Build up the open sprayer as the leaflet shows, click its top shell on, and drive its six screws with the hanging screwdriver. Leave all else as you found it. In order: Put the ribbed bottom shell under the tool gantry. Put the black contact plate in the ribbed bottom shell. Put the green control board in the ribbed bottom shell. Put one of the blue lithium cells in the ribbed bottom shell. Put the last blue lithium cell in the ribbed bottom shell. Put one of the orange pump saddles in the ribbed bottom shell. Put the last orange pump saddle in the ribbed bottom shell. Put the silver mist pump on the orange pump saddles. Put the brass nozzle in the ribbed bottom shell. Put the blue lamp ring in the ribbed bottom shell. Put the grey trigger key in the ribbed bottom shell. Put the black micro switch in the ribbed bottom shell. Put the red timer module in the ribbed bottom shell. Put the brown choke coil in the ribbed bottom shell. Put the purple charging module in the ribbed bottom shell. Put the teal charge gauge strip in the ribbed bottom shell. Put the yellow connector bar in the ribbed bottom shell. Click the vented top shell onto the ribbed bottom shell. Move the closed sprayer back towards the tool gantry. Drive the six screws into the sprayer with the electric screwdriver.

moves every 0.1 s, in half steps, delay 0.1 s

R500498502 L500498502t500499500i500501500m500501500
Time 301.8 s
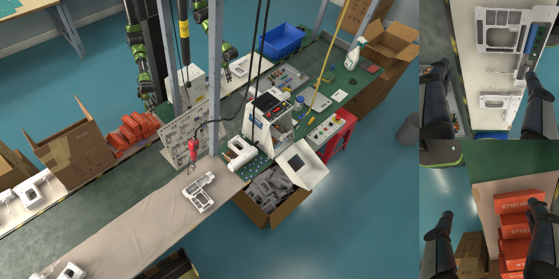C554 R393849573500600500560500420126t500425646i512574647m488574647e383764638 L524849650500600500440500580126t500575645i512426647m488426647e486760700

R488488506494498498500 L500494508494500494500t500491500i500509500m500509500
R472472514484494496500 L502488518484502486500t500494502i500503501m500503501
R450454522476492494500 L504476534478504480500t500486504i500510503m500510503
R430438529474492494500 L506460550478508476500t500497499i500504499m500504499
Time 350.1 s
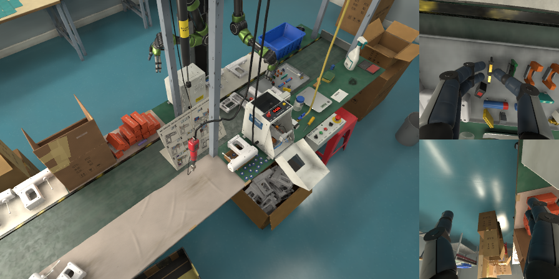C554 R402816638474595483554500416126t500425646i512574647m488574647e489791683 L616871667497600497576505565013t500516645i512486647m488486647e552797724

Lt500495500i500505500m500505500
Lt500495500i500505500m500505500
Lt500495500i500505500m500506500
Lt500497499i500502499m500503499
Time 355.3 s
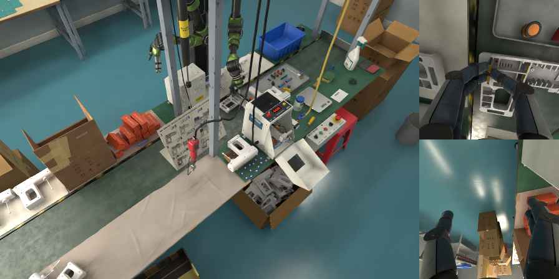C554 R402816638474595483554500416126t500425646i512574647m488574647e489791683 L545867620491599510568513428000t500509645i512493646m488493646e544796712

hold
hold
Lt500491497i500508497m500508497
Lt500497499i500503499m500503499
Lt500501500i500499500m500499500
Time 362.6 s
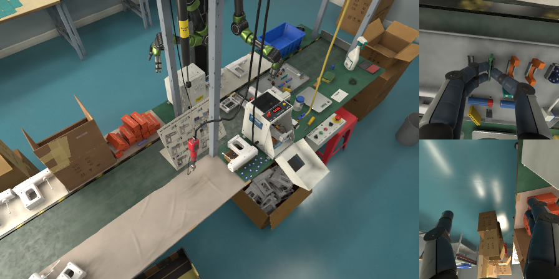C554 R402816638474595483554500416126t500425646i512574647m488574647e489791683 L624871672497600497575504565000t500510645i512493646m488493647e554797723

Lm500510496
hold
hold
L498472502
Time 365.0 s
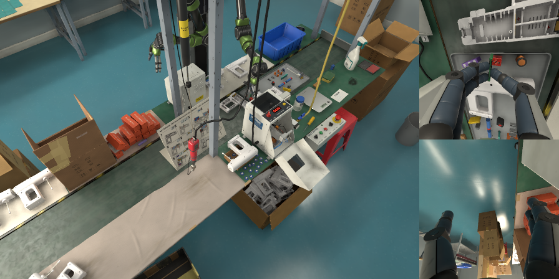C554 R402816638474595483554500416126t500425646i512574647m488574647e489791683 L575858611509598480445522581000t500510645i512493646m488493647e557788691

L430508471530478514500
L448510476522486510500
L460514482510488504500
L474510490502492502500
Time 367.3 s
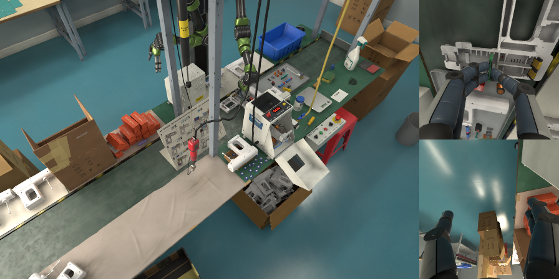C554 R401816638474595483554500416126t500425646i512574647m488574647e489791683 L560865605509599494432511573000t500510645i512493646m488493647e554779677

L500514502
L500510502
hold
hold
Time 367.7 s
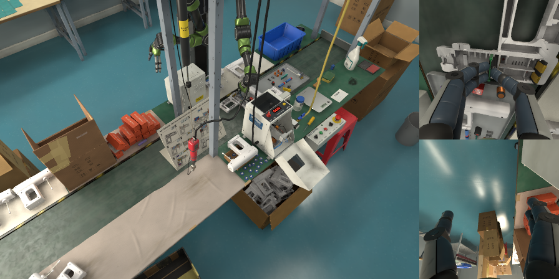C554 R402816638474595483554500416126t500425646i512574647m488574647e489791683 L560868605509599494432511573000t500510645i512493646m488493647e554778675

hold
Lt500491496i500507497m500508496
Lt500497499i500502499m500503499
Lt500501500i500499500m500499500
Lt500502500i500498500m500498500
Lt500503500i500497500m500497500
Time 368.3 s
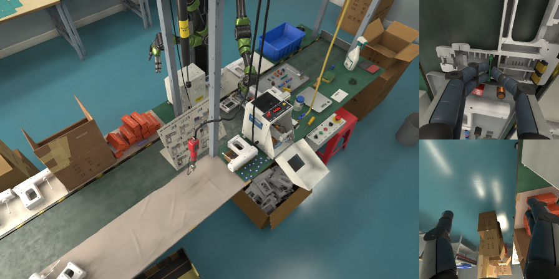C554 R401816638474595483554500416126t500425646i512574647m488574647e489791683 L561868605509599494432511573003t500511645i512491647m488492647e554778675

Lt500504500i500496500m500496500
hold
Li500497500m500496500
hold
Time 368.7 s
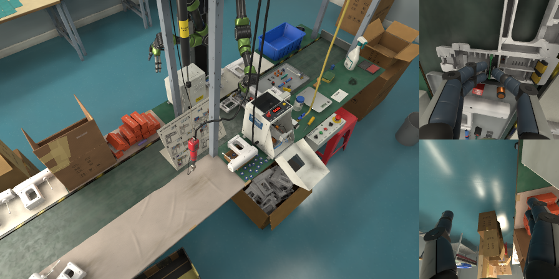C554 R401816638474595483554500416126t500425646i512574647m488574647e489791683 L561868605509599494432511573009t500514645i512488647m488488647e554778675

hold
L500498502i500499500
L500492502t500502501
L500484502
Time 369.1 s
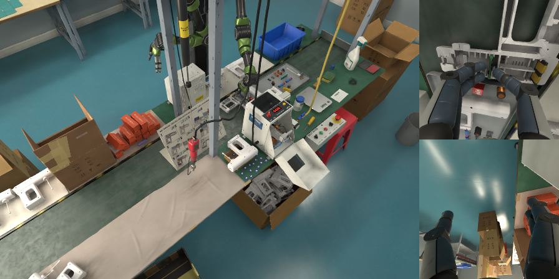C554 R401816638474595483554500416126t500425646i512574647m488574647e489791683 L561868605509599494432511573012t500515645i512486647m488486647e554778675

L500476502
L500472502
L500478504
hold
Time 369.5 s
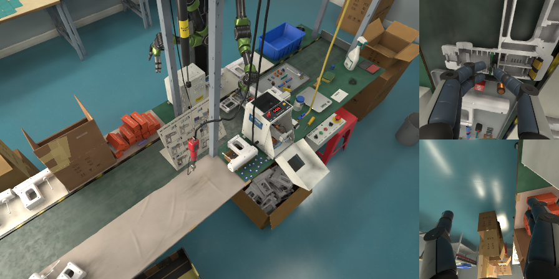C554 R401816638474595483554500416126t500425646i512574647m488574647e489791683 L561864605509599494432511573013t500516646i512486647m488486647e554779677

hold
hold
L516484510t500503500i500496500m500496500
L534472522498500498500t500505500i500494500m500494500
L562474540490498496500
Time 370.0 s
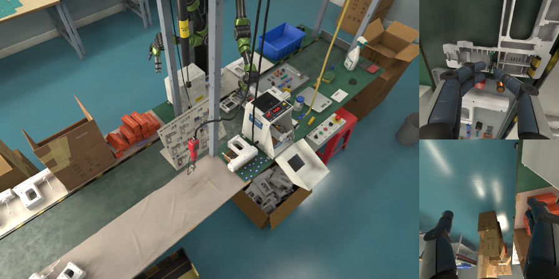C554 R401816638474595483554500416126t500425646i512574647m488574647e489791683 L561863606509599494433511573015t500517646i512485647m488485647e554780678

L584488559484496494500
L603498571480496492500
L613502577482498492500
L617502577486500490500
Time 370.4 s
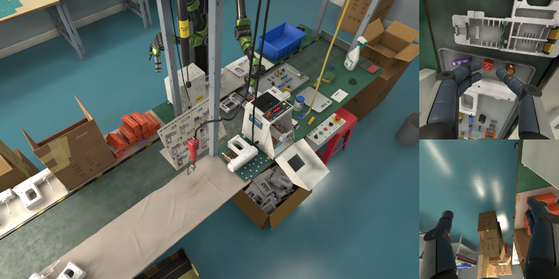C554 R401816638474595483554500416126t500425646i512574647m488574647e489791683 L575860614512598486432518571024t500521646i512480647m488480647e557788691

L617502577490502490500
L617502577492504490500
L617504577496504492500
L617504577498504494500
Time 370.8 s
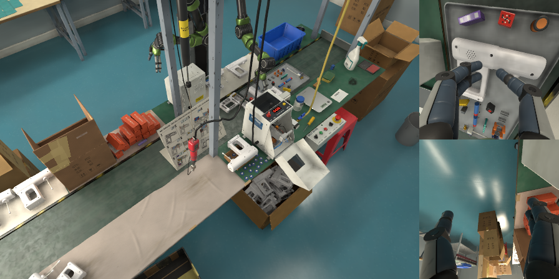C554 R402816638474595483554500416126t500425646i512574647m488574647e489791683 L598860628517596478434528570024t500521646i512480647m488480647e561793705

L617502575502504494500
L617502575504504496500
L615502573506504498500
L604504565508502502500
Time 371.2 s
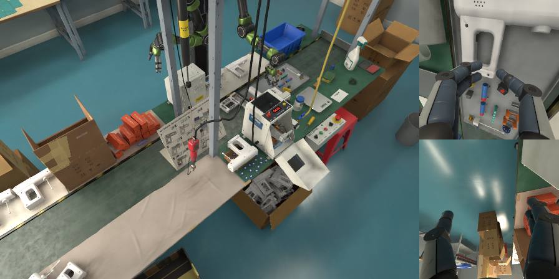C554 R402816638474595483554500416126t500425646i512574647m488574647e489791683 L617861639519596478436529571024t500521646i512480647m488480647e565792707

L590508557510502506500
L570512543512500508500
L550516532512500510500
L528512518
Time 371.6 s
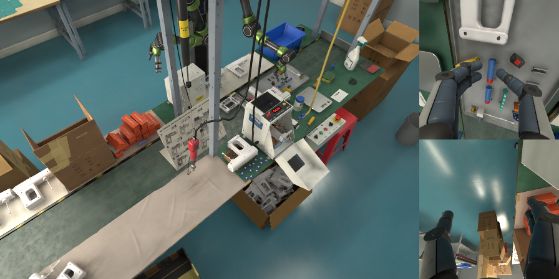C554 R402816638474595483554500416126t500425646i512574647m488574647e489791683 L635863650514598483436522574024t500521646i512480647m488480647e577788703

hold
hold
hold
L498498502
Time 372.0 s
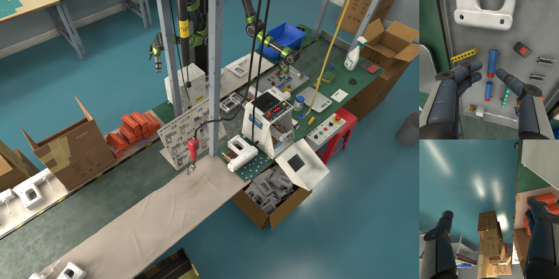C554 R402816638474595483554500416126t500425646i512574647m488574647e489791683 L637864652512598486436519574024t500521646i512480647m488480647e579787702

hold
hold
L500516500
L500534500500502500500
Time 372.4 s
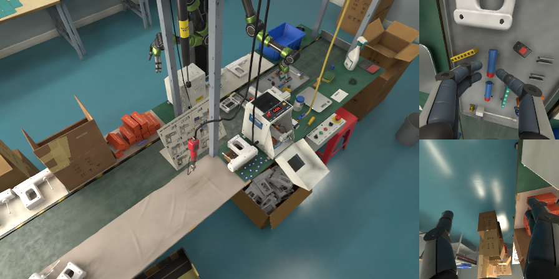C554 R402816638474595483554500416126t500425646i512574647m488574647e489791683 L637864652512598486436519574024t500521646i512480647m488480647e579787702

L500544502
L498542502
L498526502
hold
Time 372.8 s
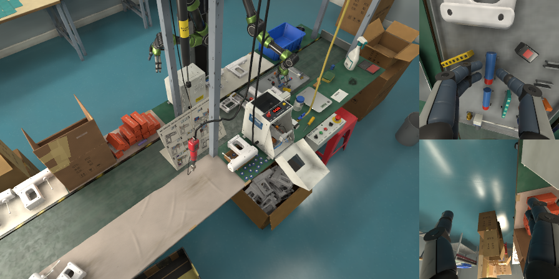C554 R402816638474595483554500416126t500425646i512574647m488574647e489791683 L638872652512598486436518575024t500521646i512480647m488480647e581785701

hold
L498500502
hold
Lt500495500i500505500m500505500
Lt500495500m500506500
Lt500495500i500505500m500506500
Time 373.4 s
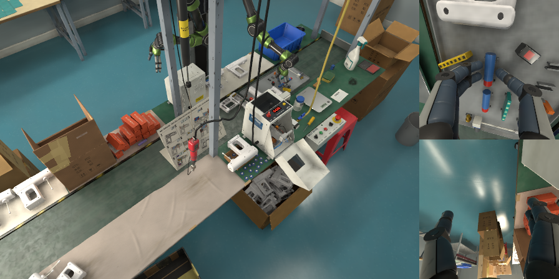C554 R402816638474595483554500416126t500425646i512574647m488574647e489791683 L638873652512598486436519575019t500518646i512482647m488482647e581785700

Lt500495500i500505500m500506500
Lt500498499i500502499m500502499
Lt500494497i500504498m500505497
Lt500490495i500507497m500508496
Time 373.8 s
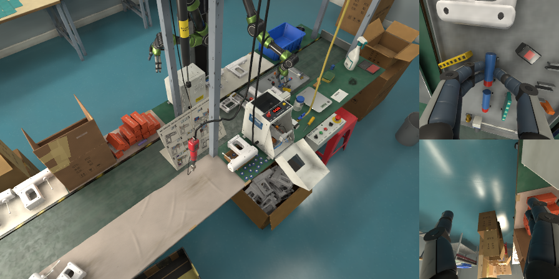C554 R402816638474595483554500416126t500425646i512574647m488574647e489791683 L638873652512598486436519575014t500516646i512485647m488485648e581785700

Lt500489496i500508497
Lm500508497
hold
hold
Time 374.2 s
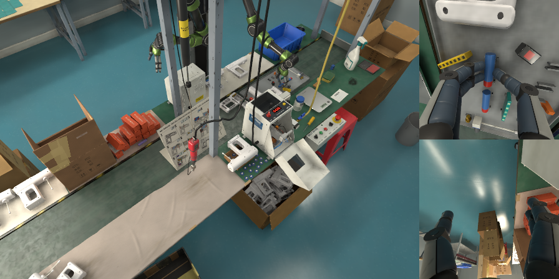C554 R402816638474595483554500416126t500425646i512574647m488574647e489791683 L638873652512598486436519575012t500514645i512485646m488486646e581785700

Lt500491496
L498498500
hold
hold
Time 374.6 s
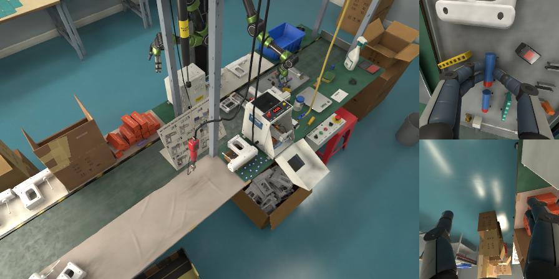C554 R402816638474595483554500416126t500425646i512574647m488574647e489791683 L638873652512598486436519575012t500514645i512485646m488486646e581785700

L498472500
L498448500
L490436496494494494500
L476440492488484490500
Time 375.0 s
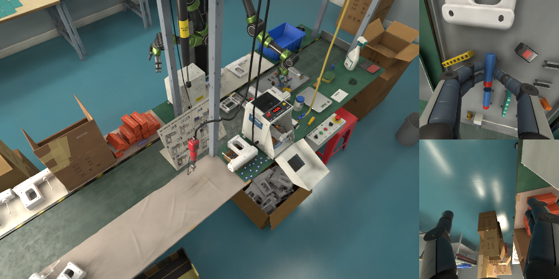C554 R402816638474595483554500416126t500425646i512574647m488574647e489791683 L638869652512598486436519575012t500514645i512485646m488486646e580786701

L448452482482472490500
L424462469480460492500
L406478461484452502500
L398490457490446512500
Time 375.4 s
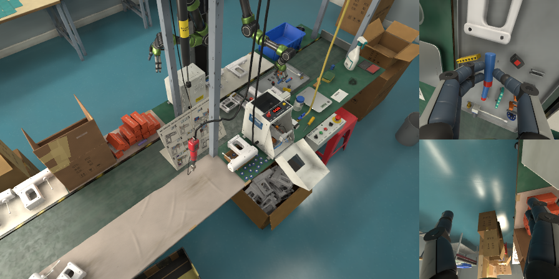C554 R402816638474595483554500416126t500425646i512574647m488574647e489791683 L631860649520596480428529563012t500514645i512485646m488486646e570792708

L400498455498444522500
L402502453504444528500
L402502453510446528500
L402502453514448528500
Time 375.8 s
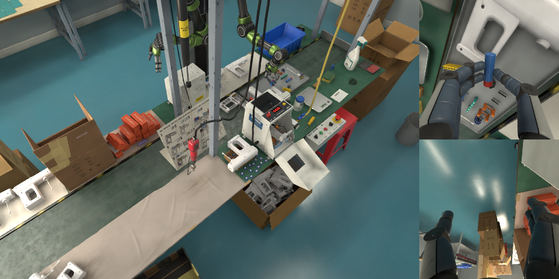C554 R402816638474595483554500416126t500425646i512574647m488574647e489791683 L613859641517597484409522534012t500514645i512485646m488486646e564793710

L400502455512446522500
L400502455506442516500
L398502457502438510500
L398502457500436508500
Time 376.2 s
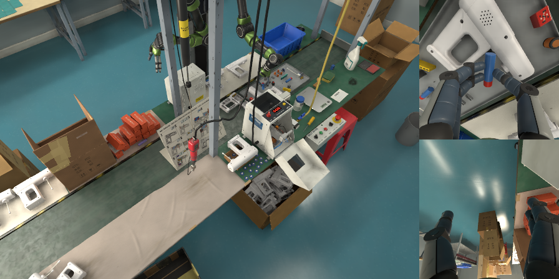C554 R402816638474595483554500416126t500425646i512574647m488574647e489791683 L596860633508600495400508503012t500514645i512485646m488486646e562793707

L396502455500436508500
L394502453500438508500
L390504449502440506500
L390506449502442504500
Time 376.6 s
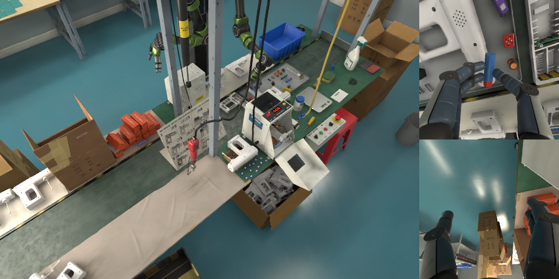C554 R402816638474595483554500416126t500425646i512574647m488574647e489791683 L577860626505600499406504466012t500514645i512485646m488486646e555795710

L398508453500450504500
L412510461500458502500
L432514470500470502500
L450516478500480500500
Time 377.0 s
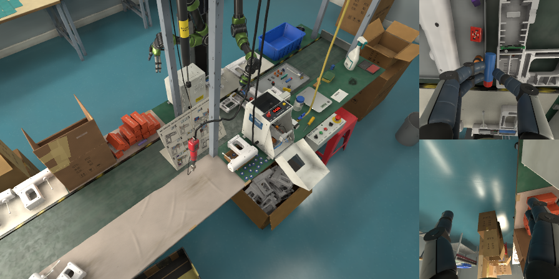C554 R402816638474595483554500416126t500425646i512574647m488574647e489791683 L559861618503600502421503438012t500514645i512485646m488486646e551795711

L470512488498488500500
L486506496
hold
hold
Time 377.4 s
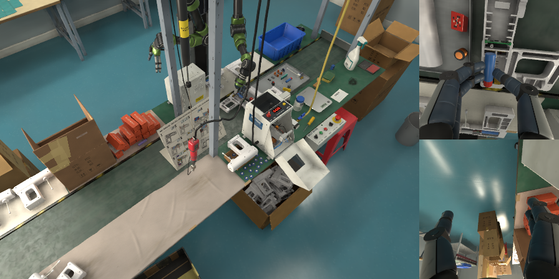C554 R402816638474595483554500416126t500425646i512574647m488574647e489791683 L553864615502600502428503431012t500514645i512485646m488486646e549795710

hold
hold
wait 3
L498504502500502502500
L498508502
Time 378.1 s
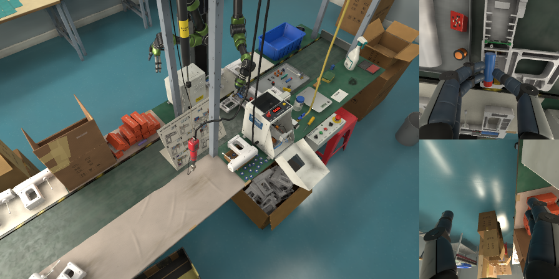C554 R402816638474595483554500416126t500425646i512574647m488574647e489791683 L553864615502600502428503431012t500514645i512485646m488486646e549795710

L498512502502502502500
L500512500
L500514502500502500500
L500514502
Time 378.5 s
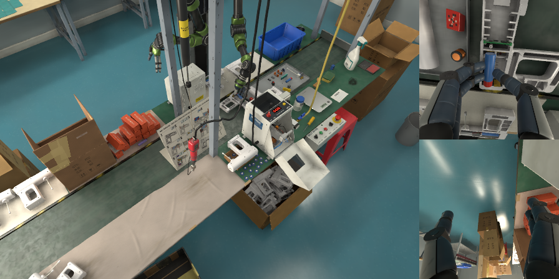C554 R402816638474595483554500416126t500425646i512574647m488574647e489791683 L553866614501600503427503432012t500514645i512485646m488486646e549795709

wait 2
L500500502
hold
Lt500492497i500509496
hold
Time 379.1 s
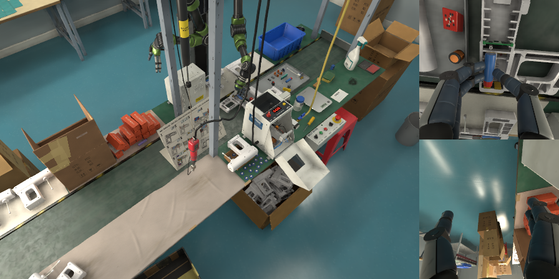C554 R402816638474595483554500416126t500425646i512574647m488574647e489791683 L553868615501600502426503432012t500514645i512485646m488486646e550795709

hold
Lt500496499i500504499m500504499
Lt500499500i500500501m500500501
Lt500501500i500498500m500498500
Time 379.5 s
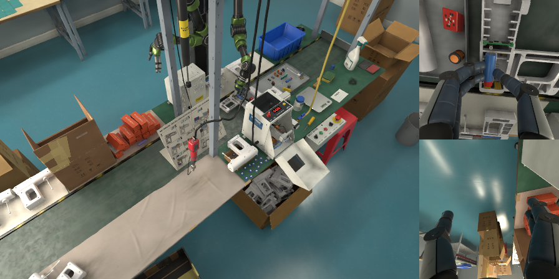C554 R402816638474595483554500416126t500425646i512574647m488574647e489791683 L553868615501600502426502432012t500515645i512486646m488486646e550795709

Lt500502500i500497500m500497500
Lt500503499i500497499m500497499
Lt500503500i500497500m500497500
Lt500503500
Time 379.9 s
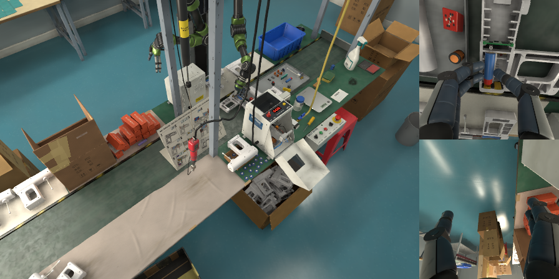C554 R402816638474595483554500416126t500425646i512574647m488574647e489791683 L553868615501600502426502432018t500518645i512482646m488482647e550795709

hold
L498496502m500499500
L498488502t500501501
L498480502
L500472502i500499500
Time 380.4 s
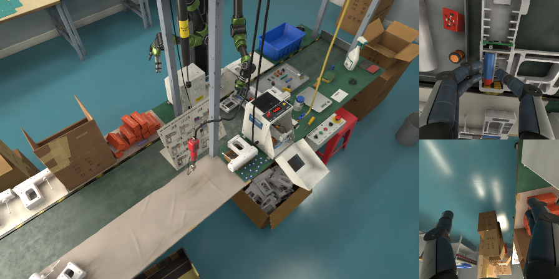C554 R402816638474595483554500416126t500425646i512574647m488574647e489791683 L553867615501600502427502432022t500520645i512481646m488481647e549795709

L500474502
hold
hold
hold
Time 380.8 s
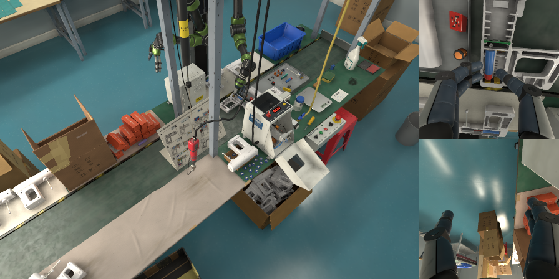C554 R402816638474595483554500416126t500425646i512574647m488574647e489791683 L553863615501600502427502432023t500521646i512480646m488480647e549795709

hold
L514482510500494500500t500501500m500499500
L534470520500486500500
L566474536500476500500
L594488551500466500500
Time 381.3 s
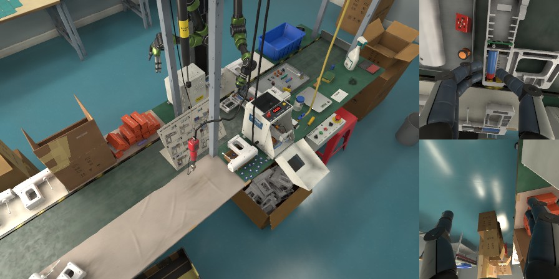C554 R402816638474595483554500416126t500425646i512574647m488574647e489791683 L555861616501600502429502430024t500521646i512480646m488480647e550796711

L614498561500458500500
L622500565500450498500
L622500565500446498500
L622502565500442498500
